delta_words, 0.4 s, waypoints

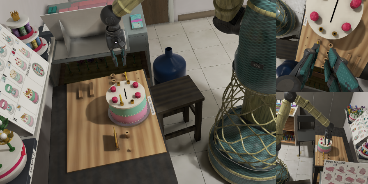R -182 873 1128, 0 100 -1, -99 0 -17, 23. Camera 1104, -8 69 72, 99 11 0

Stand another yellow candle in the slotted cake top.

R left 1 down 56 away 80 tipaway 0
